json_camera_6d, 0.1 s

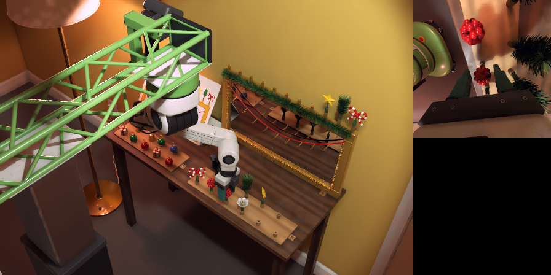R 80 219 1909, 0 73 68, 66 -51 55, 51. Base. Camera 1545, 0 -73 -69
{"arm": {"position": [0.080, 0.219, 1.909], "rotation": [-0.754, -0.451, 0.478, 0.657, -0.514, 0.552], "gripper": 0.051}, "base": [0.000, 0.000, 0.000]}

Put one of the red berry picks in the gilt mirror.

{"arm": {"position": [0.080, 0.227, 1.916], "rotation": [-0.754, -0.451, 0.478, 0.657, -0.516, 0.550], "gripper": 0.051}, "base": [0.000, 0.000, 0.000]}
